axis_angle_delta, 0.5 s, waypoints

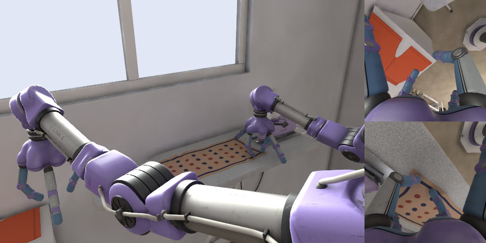R 556 -522 901, 0 0 -100, 31 95 0, 38, tips 0 -29 179, 146 0 157, 0 29 179, -146 0 157. L 800 300 1043, 7 0 -100, -35 -94 -3, 60, tips 0 40 179, 145 0 158, 0 -39 179, -145 0 158. Camera 91 510 1491, 63 -69 -36, -75 -66 -4

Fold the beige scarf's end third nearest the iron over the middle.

right position: 0.0 0.0 -0.6; gripper: 3.7; thumb: 0.0 0.1 0.0; index: 0.1 0.0 -0.1; middle: 0.0 0.1 0.0; ring: 0.0 0.0 0.0
left position: 0.0 0.0 0.0; gripper: 6.0; thumb: 0.0 0.0 -0.1; index: 0.1 0.0 -0.1; middle: 0.0 -0.1 0.0; ring: -0.1 0.0 -0.1
